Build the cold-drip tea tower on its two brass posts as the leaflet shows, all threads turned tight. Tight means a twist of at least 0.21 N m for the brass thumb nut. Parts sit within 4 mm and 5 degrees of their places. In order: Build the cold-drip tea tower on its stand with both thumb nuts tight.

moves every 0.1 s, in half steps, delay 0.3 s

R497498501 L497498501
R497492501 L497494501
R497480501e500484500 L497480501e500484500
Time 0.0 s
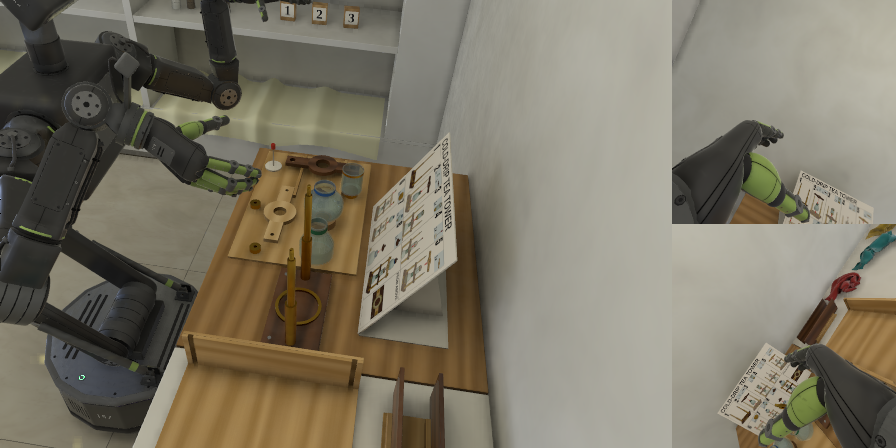C543 R468624430575529559550533420096t515488623i521606624m504606625r487607622l472604602e390656378 L478617569557525422420538454096t515512623i521394624m504394625r487393622l472396602e431692597

R497466501e498466499 L497464501e498468499
R497452501e498454499 L496452502e500456500
R497446501e506452502 L497446501e503448502
R497444501e508452503 L497444501e505446503
R499454502e502456501 L497454501e500456500
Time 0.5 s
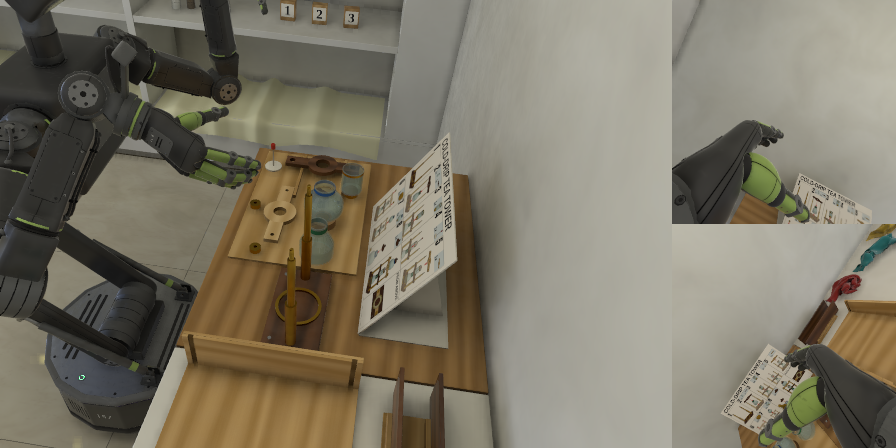C543 R468619430575529559550533420096t515488623i521606624m504606625r487607622l472604602e391653378 L478612569557525422420538454096t515512623i521394624m504394625r487393622l472396602e431688597

R498458503e498458499 L497458501e498460499
R497454501e498458499 L497456501e500460500
R496456500e500460500 L497458501e500460500
R497468501e494466498 L497468501e495470497
R497482501e490476496 L497482501e493484496
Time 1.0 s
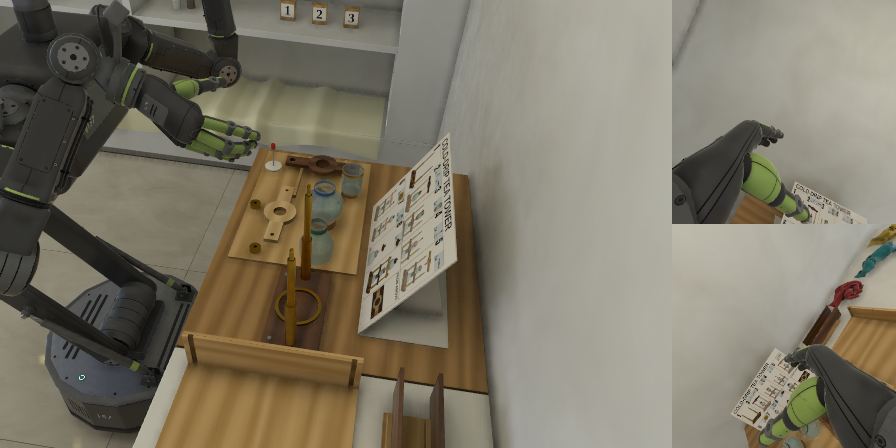C543 R469604430575529559550533420096t515488623i521606624m504606625r487607622l472604602e392637378 L478597569557525422420538454096t515512623i521394624m504394625r487393622l472396602e432672598

R497494501
hold
hold
hold
hold
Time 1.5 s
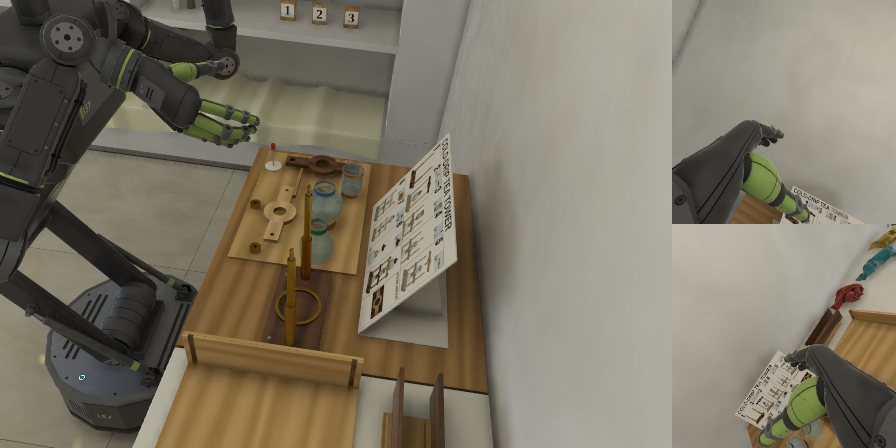C543 R468600430575529559550533420096t515488623i521606624m504606625r487607622l472604602e390632378 L478593569557525422420538454096t515512623i521394624m504394625r487393622l472396602e431668597

B500497500
B501489501
B501480502
B501470502
B502462503
B503455504
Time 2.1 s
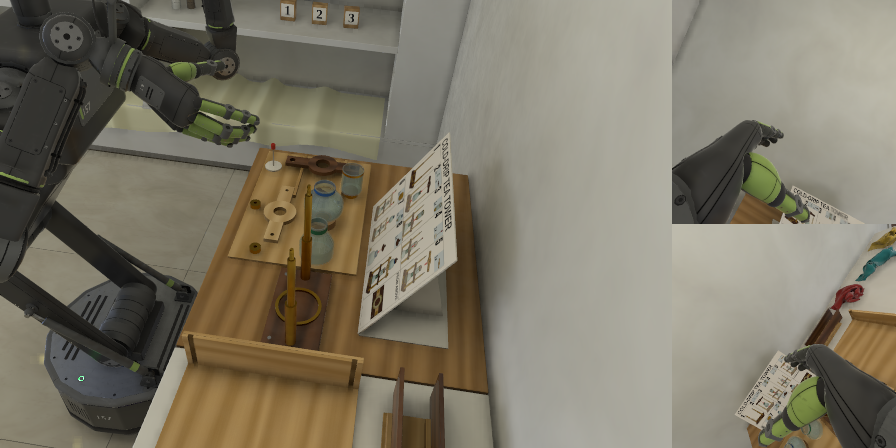C543 R469600429575529559550533420096t515488623i521606624m504606625r487607622l472604602e391632373 L478594568557525422420538454096t515512623i521394624m504394625r487393622l472396602e431668593

B503449504
B503444504
B503441505
B503439505
B503439504
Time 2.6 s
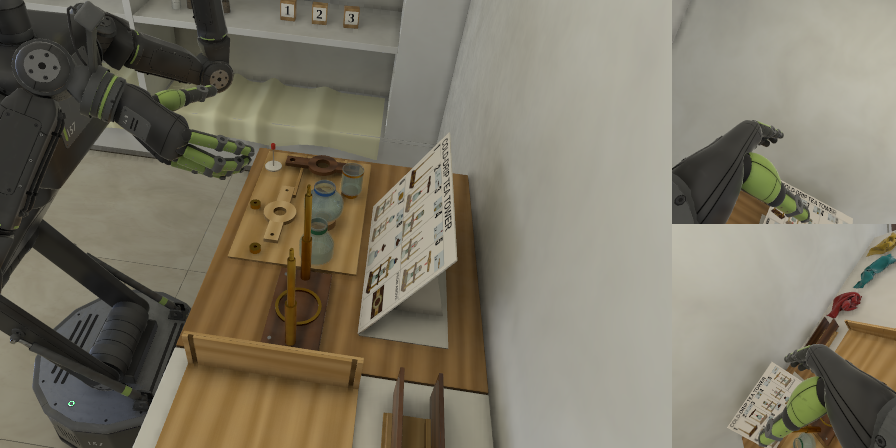C543 R469600405574529560551533421096t515488623i521606624m504606625r487607622l472604602e391632348 L476593544558525422420538453096t515512623i521394624m504394625r487393622l472396602e429668568

B503442504
B503445505
B503449504
B503455503
B502463503
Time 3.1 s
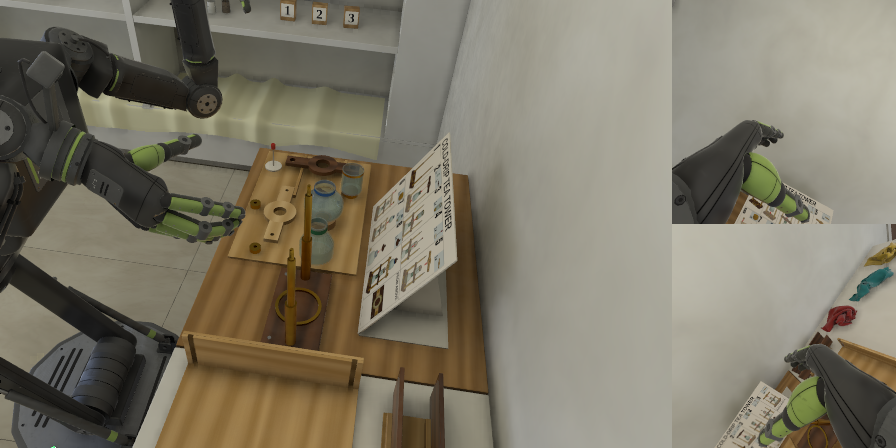C543 R469600374573529562553533422096t515488623i521606624m504606625r487607622l472604602e393632316 L474593512559525424421538452096t515512623i521394624m504394625r487393622l472396602e426668537

B501471503
B501480502
B501489501
hold
hold
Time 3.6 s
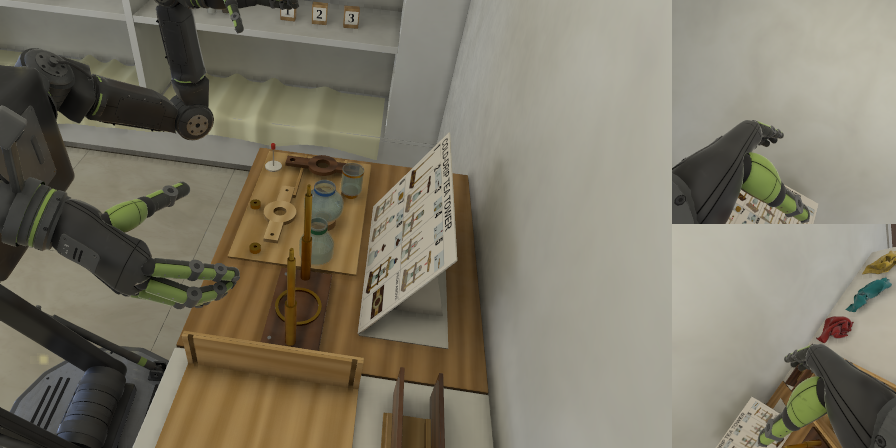C543 R470600354572529563554533423096t515488623i521606624m504606625r487607622l472604602e395632298 L474593493560525424422538451096t515512623i521394624m504394625r487393622l472396602e425668519

hold
hold
hold
hold
hold
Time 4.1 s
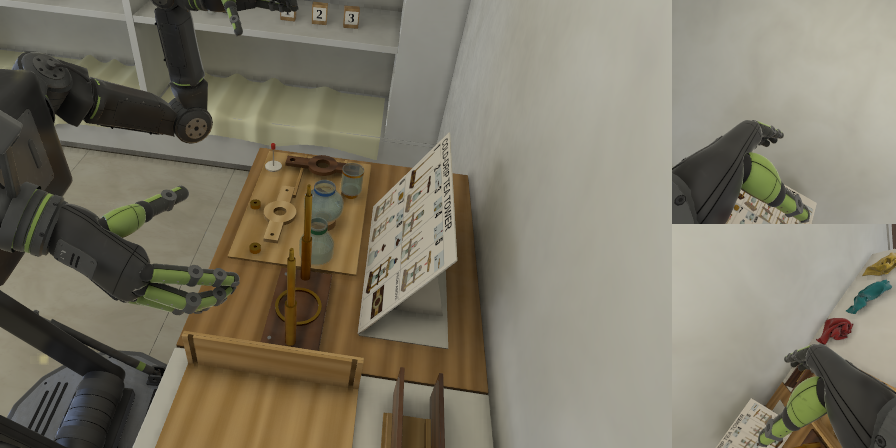C543 R471600354572529563554533423096t515488623i521606624m504606625r487607622l472604602e395632297 L474593493560525424422538450096t515512623i521394624m504394625r487393622l472396602e425668518

hold
hold
hold
Li501500500r500508501l500501501
Li502500500m501500500r500538496l502520507
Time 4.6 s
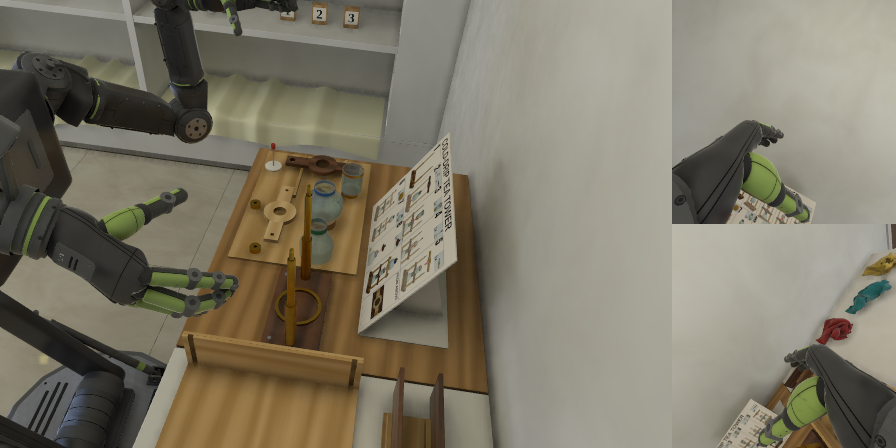C543 R471600353572529563554533423096t515488623i521606624m504606625r487607622l472604602e395632297 L474593492560525424422538451096t515512623i521394624m504394625r487393622l472396602e425668518

Lm502500500r502562471l505552498
Li502500500r503551451l507561471
Lr503523453l505538452
Ll502511465
Ll500499484
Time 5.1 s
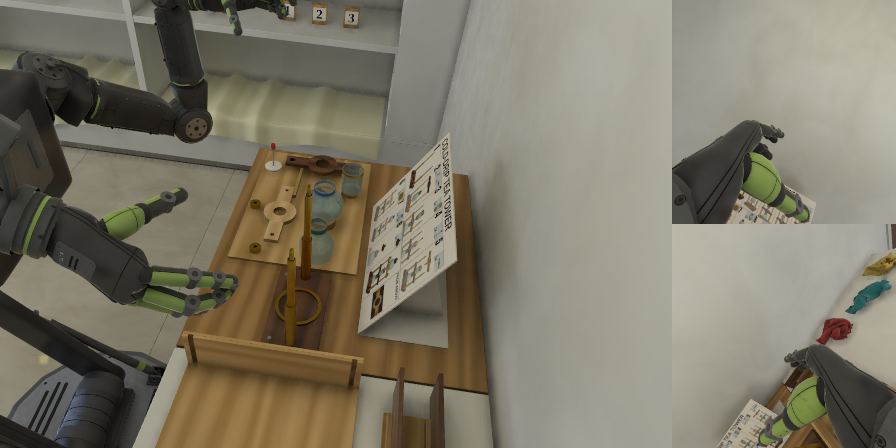C543 R471600353572529563554533423096t515488623i521606624m504606625r487607622l472604602e395632297 L474593492560525424422538450096t515512623i523395624m505394625r488449603l475438606e425668518

Lr500500498
R493498488 L510506504499498502500t500489501i500515501m500512500r500500499
R488498466 L531520508500492504500t500488501l500500499
R485498445 L552536507499486509500t500486501i500512500m500512500
R482498432 L566552504499480513500t500490500m500510500
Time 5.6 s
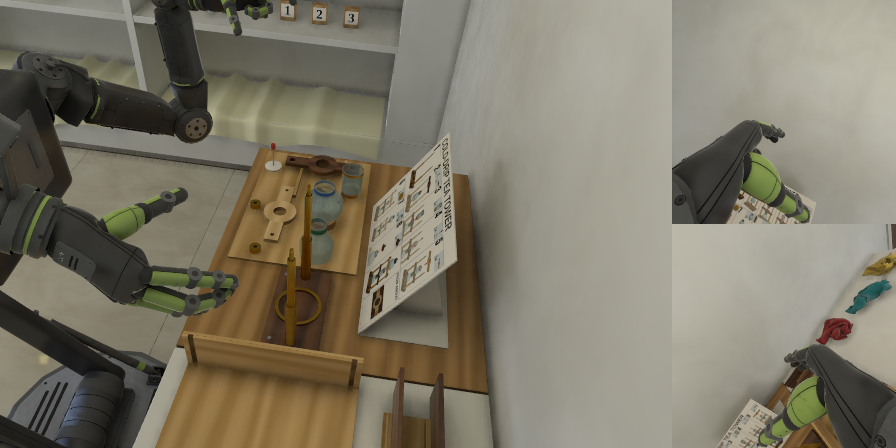C543 R470600353572529563554533423096t515488623i521606624m504606625r487607622l472604602e394632296 L474593492560525424422538450096t515512623i524396625m506394625r490460567l479461561e425668518

R480498428 L571568500499476516500t500495500i500504500m500505500
R478498427 L567580495498474518500t500499500i500501500m501500500
R479498429 L556588490498472518500t500493500i499504500m500503500r500500499l501500499
R479498432 L542592486498472518500t500499500i499500500m500501500r499500500
R479496437 L532596480498472518500t500492500i500504500m500505500r500500499
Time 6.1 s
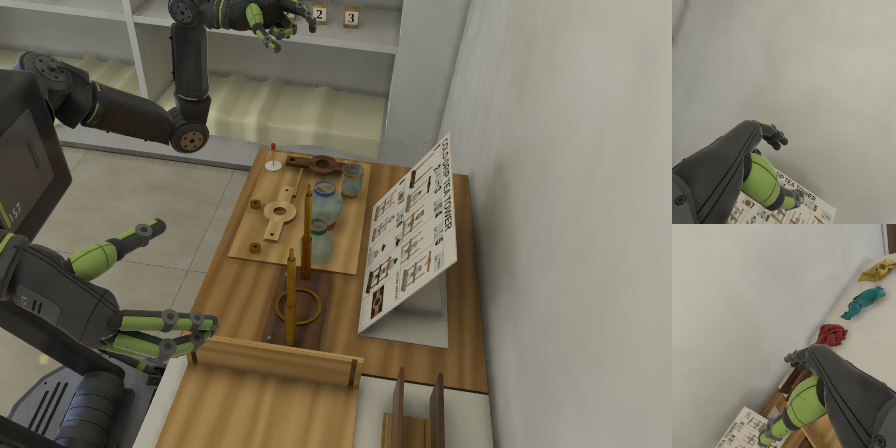C543 R467600336572529563554533423096t515488623i521606624m504606625r487607622l472604602e371629291 L491608493569532435427529437068t515494624i524413625m506412625r490460566l478461560e423676513

R482496446 L524600477500472519500t500502500i500499500m500501500r500500501
R487496461 L516602475500474519500
R493498477 L511602471498474518500l500500501
R495498490 L507602471498474518500e470536455
R497498498 L501600472500474519500e471530463
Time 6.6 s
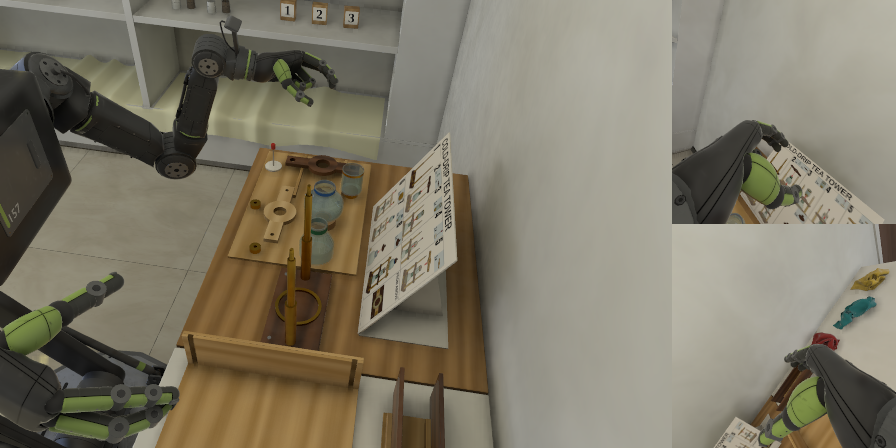C543 R462600319572528563554534423096t515488623i521606624m504606625r487607622l472604602e350619292 L502635489577544454442517420061t515490625i523415625m506414625r490460566l479461559e416688501

L498600473500474519500r500500499e474522481
L498602470498474518500e481514497
L499600471498474518500e487510494
L498598473498474518500e495506490
L498590473498478515500e500502488
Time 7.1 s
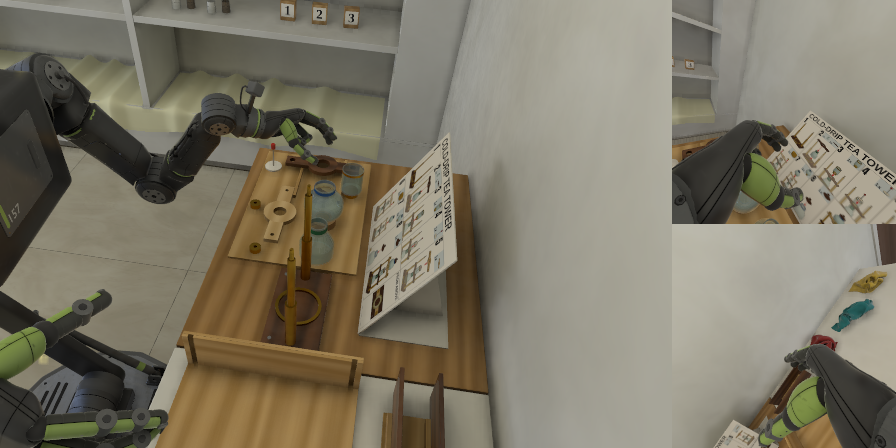C543 R461600316572528563554534423096t515488623i521606624m504606625r487607622l472604602e349619292 L503664481578557472462507408064t515493625i523413625m506414625r490460566l479461560e409696494

L498576477499480513500e506496494
L498558485500484512500e509494496
L499542490499490509500e505498492
L497530493498494506500e500502488
L497516498
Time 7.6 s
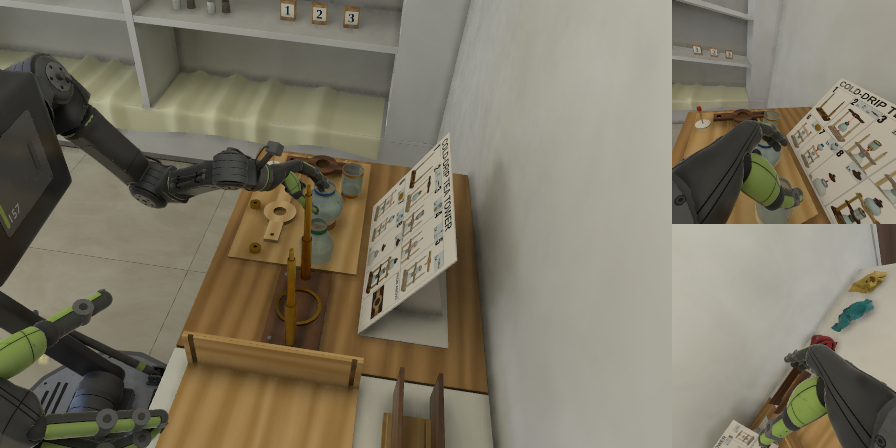C543 R461600316572529563554534423096t515488623i521606624m504606625r487607622l472604602e349618292 L503689474573567488482502402064t515493625i523413625m506414625r490460566l479461560e409696492

L497510501
L499506502
hold
hold
hold
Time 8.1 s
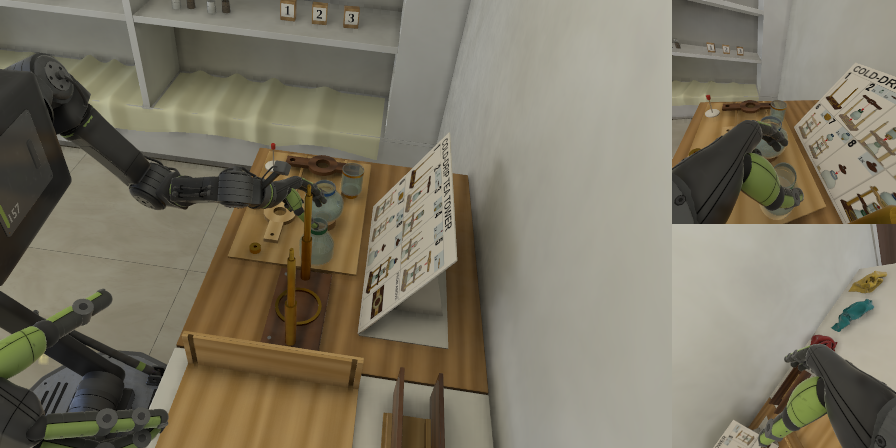C543 R461600316572529563554534423096t515488623i521606624m504606625r487607622l472604602e349618292 L503696472571570491486501401064t515493625i523413625m506414625r490460566l479461560e408697490

hold
hold
R497496505 L498496503
R497494505 L497496505
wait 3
L497516501498500499500
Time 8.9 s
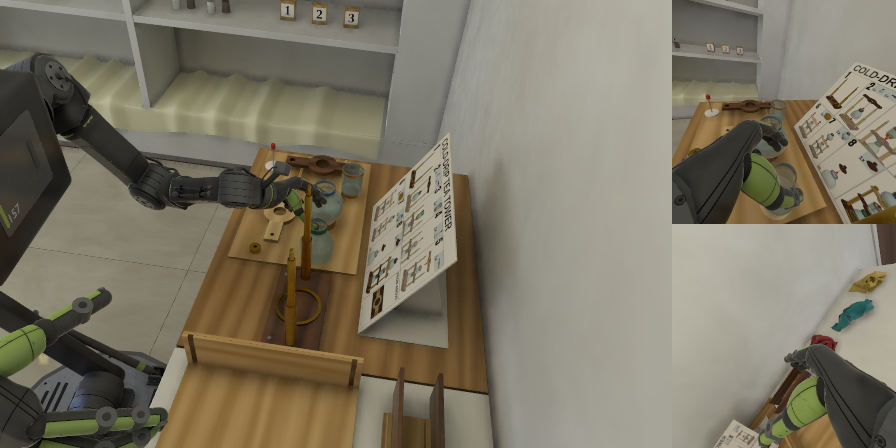C543 R461600317572529563554534423096t515488623i521606624m504606625r487607622l472604602e349618292 L503695473571570491486501401064t515493625i523413625m506414625r490460566l479461560e408697491

L497532501
L497534501
L499530502t500496500i500504500m500504500
L499524502t500495500i500502500m500503500l500500499
L499518502t500496500i500503500m500503500
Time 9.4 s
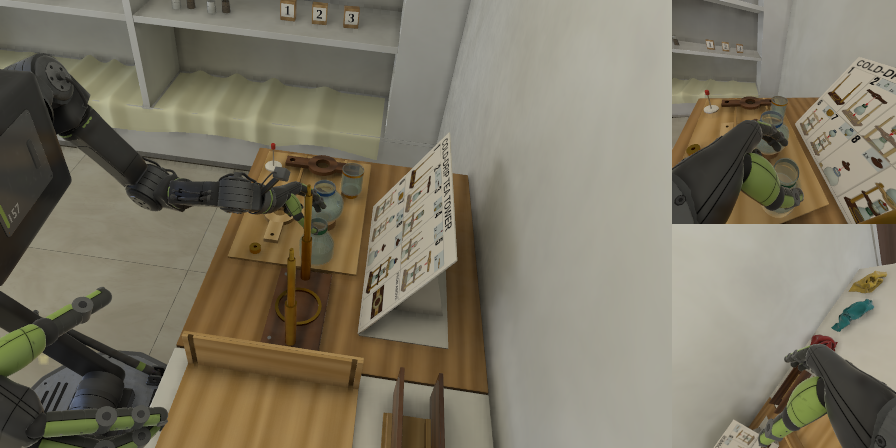C543 R461600317572529563554534423096t515488623i521606624m504606625r487607622l472604602e349618292 L503701473571569490486500401064t515493625i523413625m506414625r490460566l479461560e405698491

L497510501t500494500i500503500m500503500
Lt500501500i501500500m500501500
Lt500501500i501501500
Lt500496500i500505500m500505500l500500501
Lt500496500i500505500
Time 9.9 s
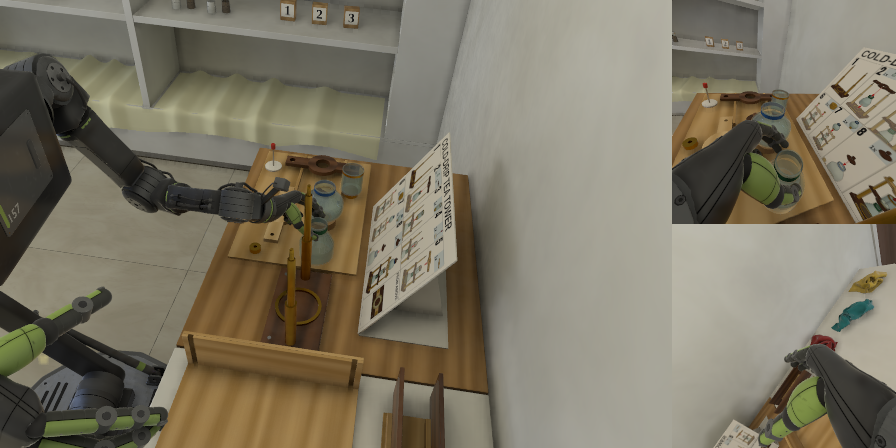C543 R461600317572529563554534423096t515488623i521606624m504606625r487607622l472604602e349618292 L503705472571569490486500401055t515488625i524417625m506418625r490460566l479461559e404699490

Lt500496500i500505500m500505500
Lt500496500i500505500m500505500
Lt500496500i500505500m500505500
Lt500496500i500505500m500502500
Lt500501500i500502500m500499500
Lt500493499i499503500m500504499l501500499
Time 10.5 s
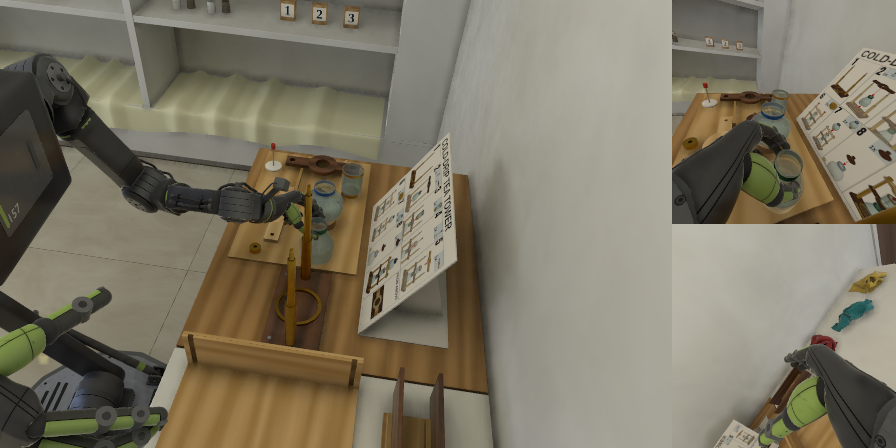C543 R461600317572529563554534423096t515488623i521606624m504606625r487607622l472604602e349618292 L503705472571569490486500401042t515482625i524425626m506425626r490460566l478461560e404699490

Lt501485497i499506499m500508498r500500497l501500497
Lt501480496i499509498m500510497
L499496502i499509498r500500497l501500497
L498486503498500499500t502480496i499511498m500511497r500500497l501500497
L498472503r500500497e511494505
L499460502i499510498r500500497l500500498
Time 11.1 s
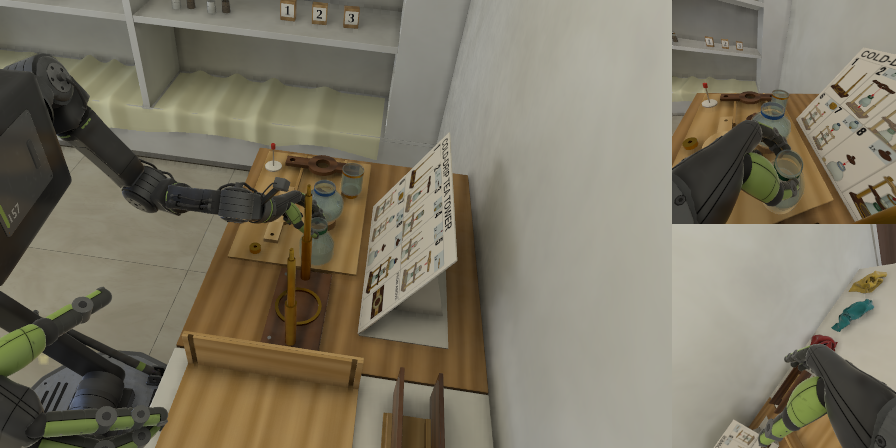C543 R461600317572529563554534423096t515488623i521606624m504606625r487607622l472604602e349618292 L503705472571569490486500401038t515480624i524427626m506427625r490460563l479461557e404699490

L499452502m500510497r500500497l500500498
L499458502
L497470501r500499498l500499498
L496484502
hold
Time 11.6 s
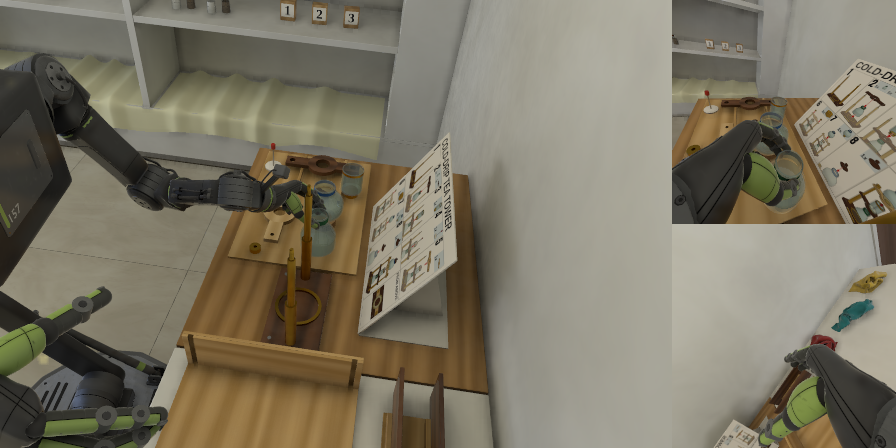C543 R461600317572529563554534423096t515488623i521606624m504606625r487607622l472604602e349619292 L503696473572569490486500401038t515481625i524428626m507428625r491460558l479461553e407697490

Lr499499499l500499499
L499498502
L494498501
L472496499500504500500r500498499l500499500
L444496495500508500500e465516521
R495496504 L418498483500510500500e450522523
